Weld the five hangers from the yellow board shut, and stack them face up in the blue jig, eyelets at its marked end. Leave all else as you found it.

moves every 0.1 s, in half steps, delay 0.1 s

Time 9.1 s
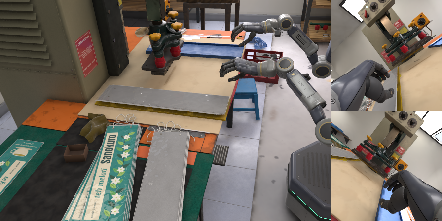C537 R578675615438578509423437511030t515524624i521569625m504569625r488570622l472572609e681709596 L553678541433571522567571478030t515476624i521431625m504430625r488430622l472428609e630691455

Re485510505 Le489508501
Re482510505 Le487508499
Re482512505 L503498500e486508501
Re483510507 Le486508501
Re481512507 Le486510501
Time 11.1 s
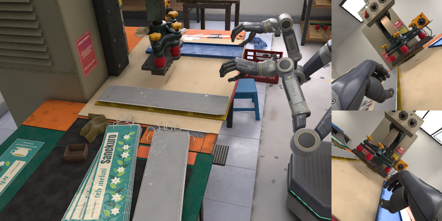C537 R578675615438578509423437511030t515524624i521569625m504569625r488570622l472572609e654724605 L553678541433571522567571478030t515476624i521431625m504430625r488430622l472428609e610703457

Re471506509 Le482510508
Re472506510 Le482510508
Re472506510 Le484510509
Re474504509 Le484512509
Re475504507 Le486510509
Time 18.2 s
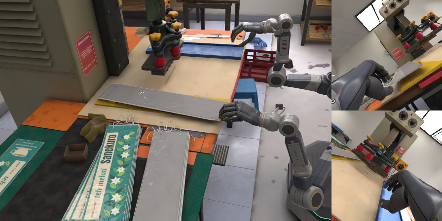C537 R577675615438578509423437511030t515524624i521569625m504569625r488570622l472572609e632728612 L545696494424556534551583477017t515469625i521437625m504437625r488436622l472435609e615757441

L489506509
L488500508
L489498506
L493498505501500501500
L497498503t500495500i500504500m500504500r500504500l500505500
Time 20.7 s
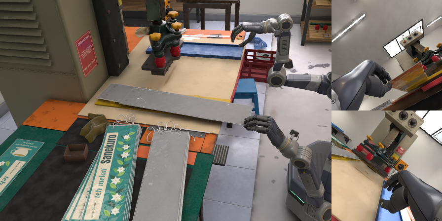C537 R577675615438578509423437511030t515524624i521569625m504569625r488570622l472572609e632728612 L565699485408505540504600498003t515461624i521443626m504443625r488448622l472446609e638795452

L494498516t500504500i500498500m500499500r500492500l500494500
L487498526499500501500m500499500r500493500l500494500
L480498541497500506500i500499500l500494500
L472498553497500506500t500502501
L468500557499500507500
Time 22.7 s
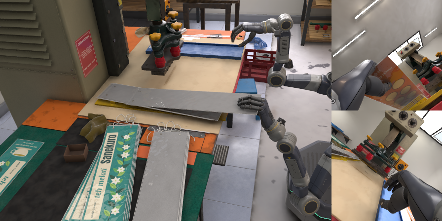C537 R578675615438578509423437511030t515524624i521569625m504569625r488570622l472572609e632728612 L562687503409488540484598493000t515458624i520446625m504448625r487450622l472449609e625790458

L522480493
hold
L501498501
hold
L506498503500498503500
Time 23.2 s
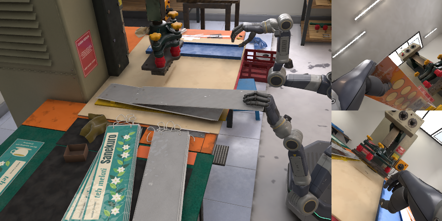C537 R577675615438578509423437511030t515524624i521569625m504569625r488570622l472572609e632728612 L567682501409488540484598492000t515459624i520446625m504448625r487450622l472449609e623787457

L519496514
L536494532499496501500
L557494551499494501500
L573494562500492503500
L579494568500492503500t500486495m500503499r501503499e469492577
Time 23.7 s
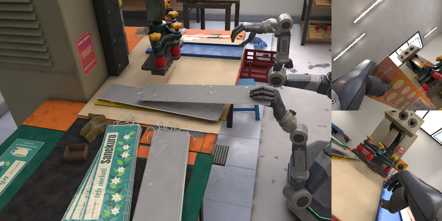C537 R577675615438578509423437511030t515524624i521569625m504569625r488570622l472572609e632728612 L576681510408487537483598491000t515459624i520446625m504448625r487450622l472449609e619788466

L579494571501492501500e465484579
L574500574500494503500e474486589
L567508576500494503500e493498595
L558518579502496504500e517514593
L553526582502498504500e539532583
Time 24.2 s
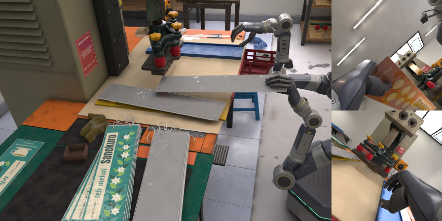C537 R577675615438578509423437511030t515524624i521569625m504569625r488570622l472572609e632728612 L594682528406486531482598490000t515459624i520446625m504448625r488451622l472449609e612785490

L542536585500500506500e559546560
L533540586502502507500e572556537
L527546583502502507500e576556517
L526548579502502507500e571548504
L519542563502504507500
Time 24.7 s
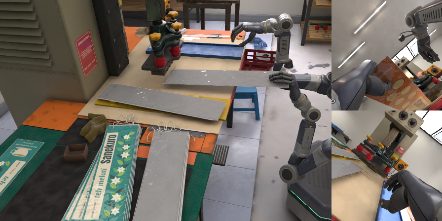C537 R578675615438578509423437511030t515524624i521569625m504569625r488570622l472572609e632728612 L605692551407482532478597492000t515459624i520446625m504448625r488451622l472449609e628797505

L514534545500502506500
L509532529500500506500
L508532521
L505526512
L502518507500500503500
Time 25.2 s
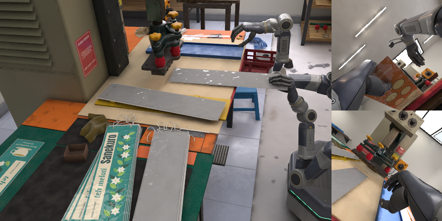C537 R578676615438578509423437511030t515524624i521569625m504569625r488570622l472572609e632728612 L609703564408478533474596493000t515459624i520446625m504448625r488451622l472449609e640805502

L501510501t499486495i500509497m500503498
hold
hold
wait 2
L503498497500502500500
L505498494
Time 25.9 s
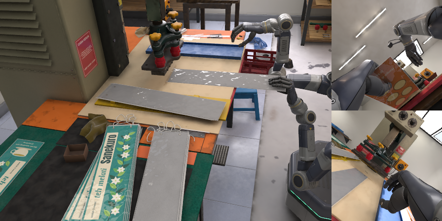C537 R578676615438578509423437511030t515524624i521569625m504569625r488570622l472572609e632728612 L609705565408477533473596493000t515459624i521446626m504448624r488451622l472449609e643806500

L507498493501502501500
L505500494t499489496i500506498m500502499
L503500497500502500500t500496499i500502500m500501500r500501500
Lt500501500i500499500m500499500r500499500l500499500
L501498499500500497500t500502500i500498500m500498500r500498500l500497500
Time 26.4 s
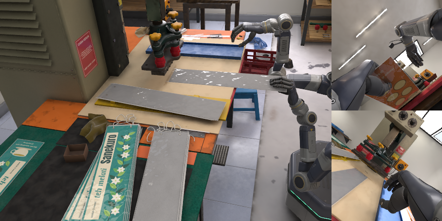C537 R578676615438578509423437511030t515524624i521569625m504569625r488570622l472572609e632728612 L610706563409477535473596494000t515459624i521446626m504448624r488451622l472449609e644807499

Lt500503500i500497500m500496500r500496500l500496500
Lt500504500i500495500m500495500r500495500l500495500
Lt500506499i500495499m500495500r500493499l500490500
L504498496502498491500m500496500r500493500l500494500
L505496488503496481500t500502500r500494500l500494500
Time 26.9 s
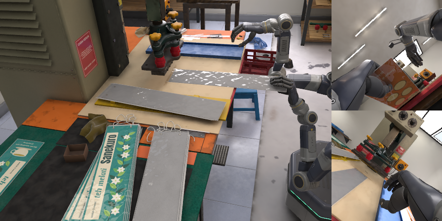C537 R578675615438578509423437511030t515524624i521569625m504569625r488570622l472572609e632728612 L610705563409478535475597494007t515464624i521441626m504443625r488445622l472443609e644806500

L503494473506492476500
L499494456508488473500m500499501
L488496438509486478500
L480498426506486487500
L476498419504484493500
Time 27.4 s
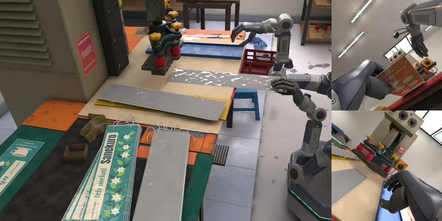C537 R578675615438578509423437511030t515524624i521569625m504569625r488570622l472572609e632728612 L609705554404496526496600499012t515467624i521439625m504440625r488439622l472437609e641803508

L477498423503484497500
L482500436501488499500
L487500454501492499500
L494498476500494500500
hold
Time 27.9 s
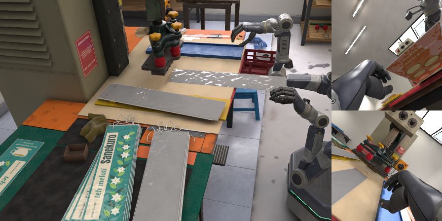C537 R578675615438578509423437511030t515524624i521569625m504569625r488570622l472572609e632728612 L604705536401500516500600501012t515467624i521439625m504440626r488439622l472437609e642805503

L501498499500500500500
hold
hold
R526514491500502506500 L496520502500500497500
R556532483502504513500 L490544505500500494500t500495500i500503501m500505500r500505500l501505500
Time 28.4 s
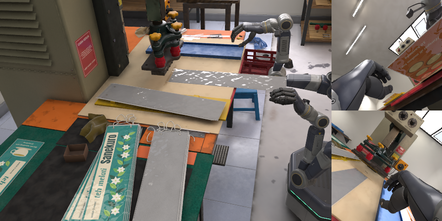C537 R578675615438578509423437511030t515524624i521569625m504569625r488570622l472572609e632728612 L603705534401500514500600500012t515467624i521439625m504440626r488439622l472437609e642805503

R581548473504506520500 L485566511497500489500i500504501m500506500r500506500l501506500
R597562466504506525500t500504500i500498500m500496500r500496500l500497500 L478580518495502485500t500495500i500505500m500506500l500506500
R593584465504508525500t500505500i500496500m500495500r500495500l500495500 L472584529493504481500t500495500i500507500m500506500r500506500l500506500
R579602463504510520500t500505500m500495500r500495500l500495500 L468584536492506476500t500495500i500507500r500505500l500505500
R553614464502510515500t500505500i500496500m500495500r500495500l500495500 L467582537490508475500t500499499i499502499m500501499
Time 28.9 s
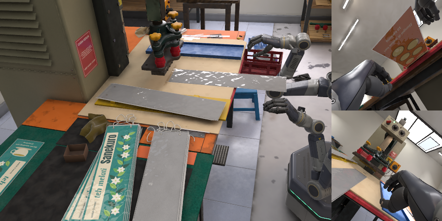C537 R596687609425565515436424512027t515526624i521568625m504567625r488568622l472571609e633750612 L599722537402510515510599497002t515462625i521443626m504445626r488445622l472443609e660812491

R532620467502508513500t500504500i500496500m500495500r500495500l500495500 L467578534489510474500t500493498i499506498m500503499
R514618472503506508500t500504500i500496500m500495500r500495500l500495500e587650489 L468572530487510472500t501487496i499507497m500504498
R501608474502506504500t500504500i500496500m500495500r500495500l500495500e605638487 L469568526486510474500t502482494i499510496m500506498
R493606478500504500500t500504500i500496500m500495500r500495500l500495500 L469568526486512474500t501490497i500507498m500503499
R485614478501502496500t500504500i500496500m500495500r500495500l500495500 L466574523486512471500t501498499i500503499m500501500
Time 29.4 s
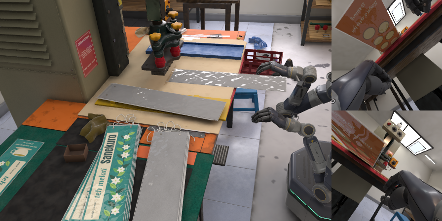C537 R606722600419554523448416515012t515533624i521561625m504559626r488559622l472562609e652789608 L588747548410538521535592483000t514456624i521448626m504450625r488449622l473447609e664812488

R475620480501498490500t500505500i500495500m500494500r500494500l500495500 L463578523485512468500t501499499i500503499
R466622481500494482500t500505500i500495500m500494500r500494500l500495500 L460582524484514467500t500499500
R458622484500490476500t500505500i500495500l501496500 L459584522484516467500t500497499
R451620486498488472500t500505500i500495500 L459584522485516465500
R445618486497486468500t500503499i500499499m500499499 L457584524484516464500
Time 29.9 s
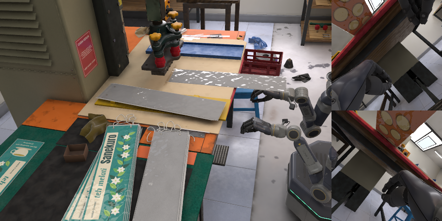C537 R599751595424562522440421513000t515539625i521555625m504551626r488552622l472555609e687810597 L579768554426563523555576466000t514458624i521448626m504450625r488449622l473447609e661812489

R440616489495482463500t500508497i500496498m500498498l500499500 L457586524482516466500
R436614491496480459500t501513495i499493497m500497498 L459586522482516466500t501497499e446488503
R433610491498478458500t500504499i500497500m500499500 L457584521484516464500
R430608491498478458500 L456586522484516464500
R429608493496478456500 L457586524484516464500
